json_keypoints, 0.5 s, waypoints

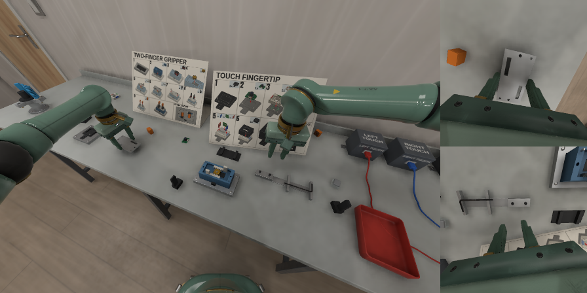R 495 -194 103, 0 0 -100, 17 98 0, 31. L 621 410 33, 0 1 -100, -89 46 0, 55. Base. Head 0 48. Camera 174 0 503, 67 0 -75, 0 -100 0
{"right": {"points": [494.7, -194.6, 223.2, 490.2, -219.6, 103.1, 499.0, -169.1, 103.2]}, "left": {"points": [620.4, 409.0, 152.8, 587.4, 427.2, 32.8, 654.4, 392.4, 32.8]}, "base": [0.0, 0.0, 0.000], "head": [-0.001, 0.840]}

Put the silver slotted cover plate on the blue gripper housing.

{"right": {"points": [494.3, -194.6, 223.4, 489.8, -219.6, 103.4, 498.7, -169.1, 103.5]}, "left": {"points": [587.8, 330.2, 215.9, 573.3, 359.2, 95.9, 603.7, 301.6, 96.0]}, "head": [0.000, 0.841]}
